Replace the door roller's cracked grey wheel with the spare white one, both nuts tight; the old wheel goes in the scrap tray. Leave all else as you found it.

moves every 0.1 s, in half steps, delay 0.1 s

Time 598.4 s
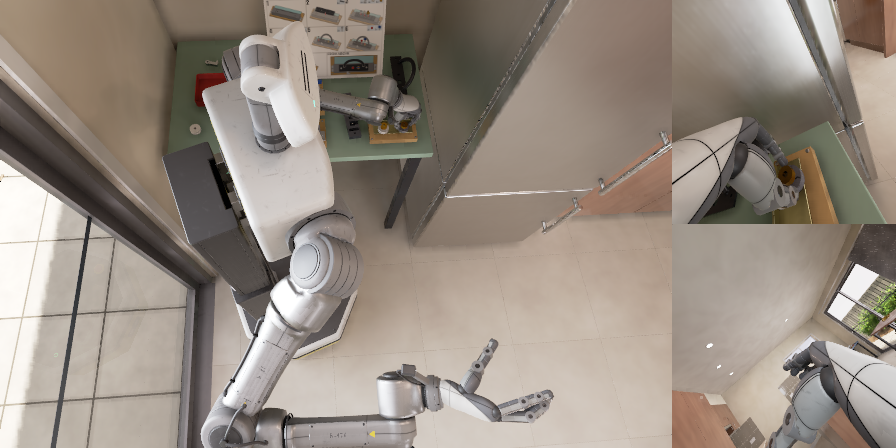C570 R588700253579486560552463423104t509490633i525612635m507613635r489613631e453730229 L567803458499600501401499489018t515473634i516425635m507453579r489456571e456751472

L498496502496616499500m500500501
L499496504496612499500e578370589
L499494506496610499500
L500494502498610502500
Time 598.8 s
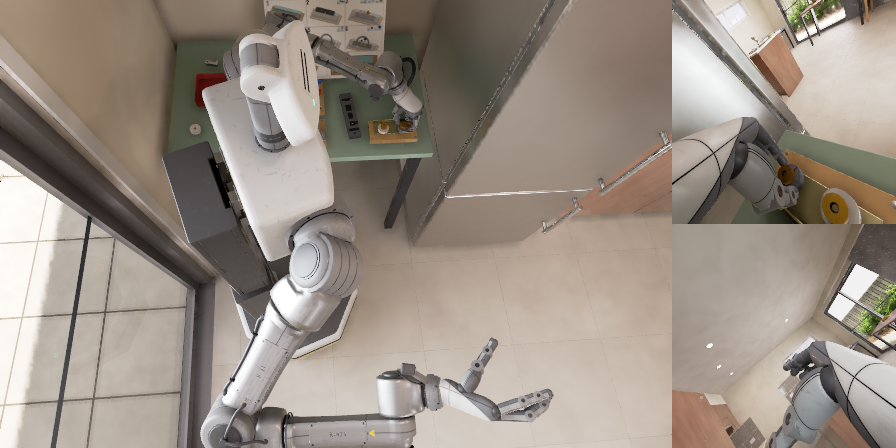C570 R588699253579487560552463423104t509490633i525612635m507613635r489613631e453730229 L567804459500600502425499566018t515473635i516425635m507453580r489457571e470726490

L500492498496608501500
L501492496496576501500i500502500
L500492498496532501500
L498496500
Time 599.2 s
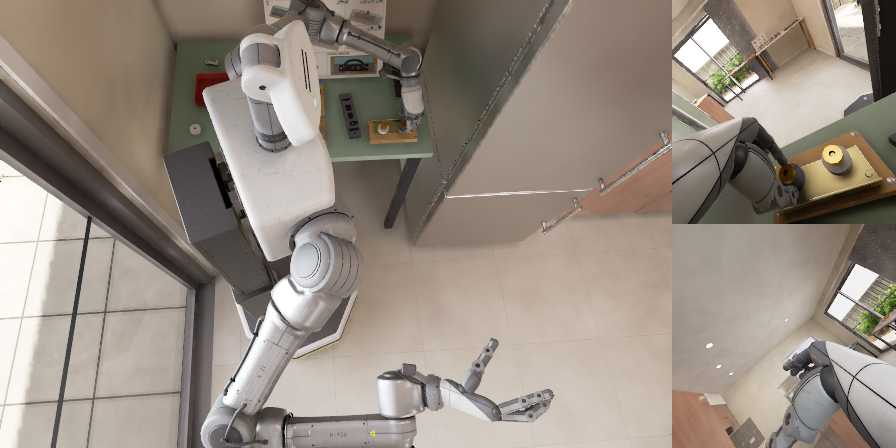C570 R588700253579487560552463423104t509490633i525612635m507613635r489613631e453730229 L567803459501600500475500597018t515473635i516425635m507453580r489457571e482723490

hold
L498498498500500500500
hold
Lt501496500i500504500
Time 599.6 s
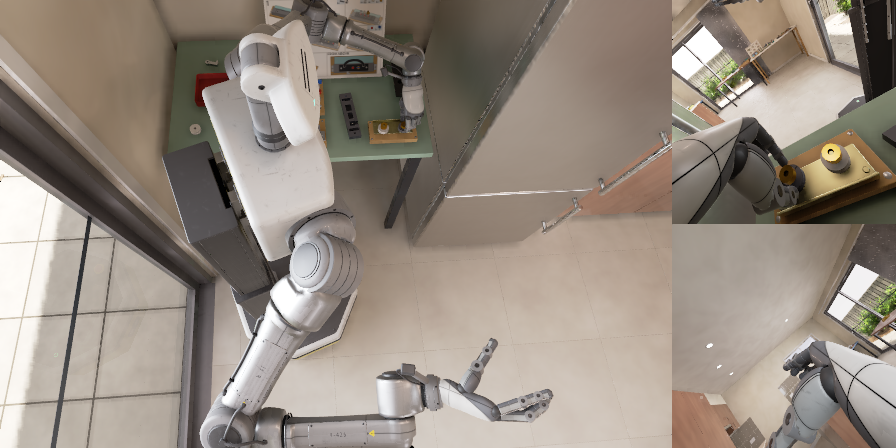C570 R588700253579486560552463423104t509490633i525612635m507613635r489613631e453729229 L567803459500600500478500598017t515473635i516426636m507453580r489457571e484723489

L498500500t501494500i500505500
Lt501494500i500506500
Lt501495500i501506500
Lt500500499i501506500
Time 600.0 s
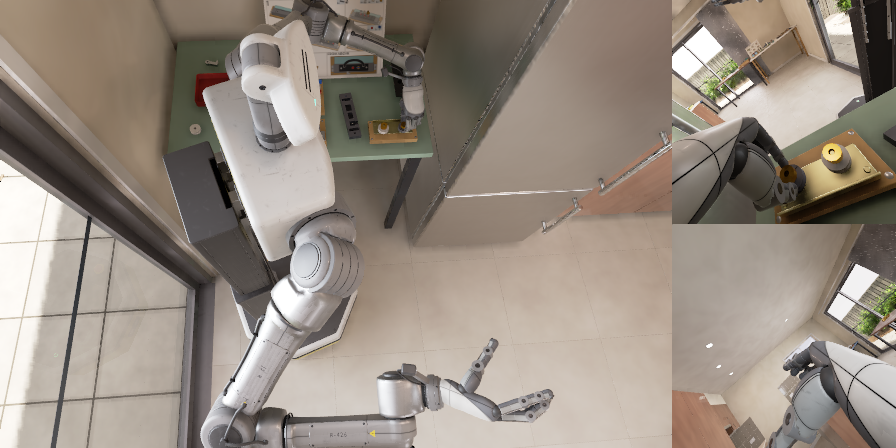C570 R588700253579487560552463423104t509490633i525612635m507613635r489613631e453729229 L567803459500600500478500598011t515469635i516430636m507453580r489457571e484723489

L498498498500498500500t501493498i501507498
Lt502486496i502514495m500500497r500500497
Lt502478493i503519492
L496498501500478500500t502478493m500500496r500500497
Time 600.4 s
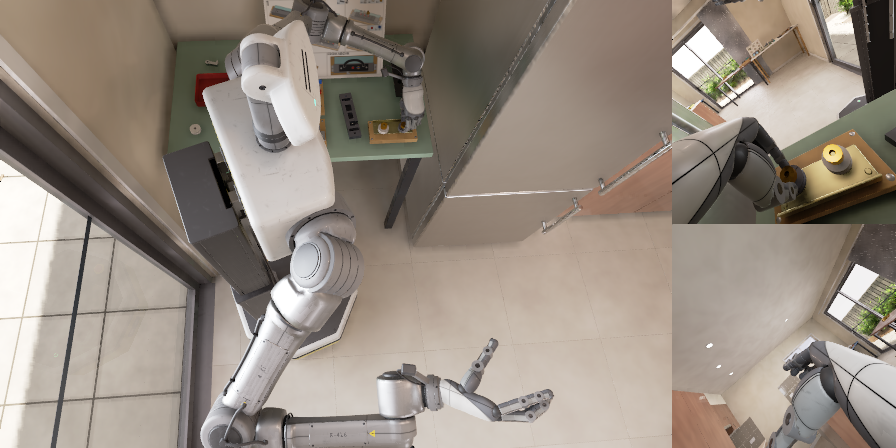C570 R588700253579487560552463423104t509490633i525612635m507613635r489613631e453729229 L567803458500600500477500597009t515468634i517433636m507453580r489457570e484723489

L496500501502436500500t502479493i503519493m500500497r500500497
L496500501502402500500t502479493m500500497r500500497e411520509
L496498499500390498500t502480494m500500497r500500497e397556486
L496498497501388496500t502480494i503520493m500500497r500499497
